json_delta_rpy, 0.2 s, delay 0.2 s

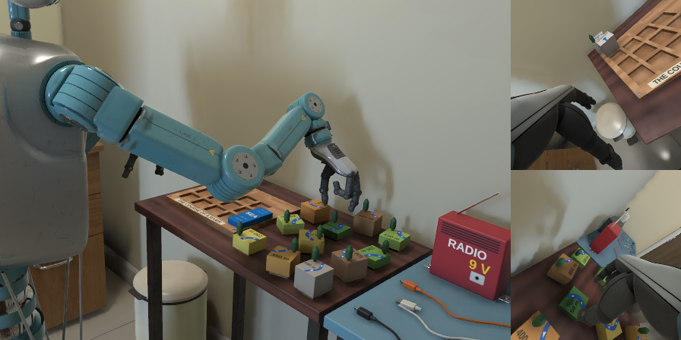R 581 -479 91, 0 0 -100, -7 -100 0, 38, tips 15 10 124, 16 83 125, 6 43 75. L 435 44 58, -17 0 -99, -99 0 17, 96, tips 15 12 123, 21 -106 124, 4 -106 125. Base. Camera -431 -1052 559, 73 60 -33, 64 -76 5

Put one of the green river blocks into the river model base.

{"right": {"position": {"x": -0.3, "y": 0.1, "z": -8.0}}}
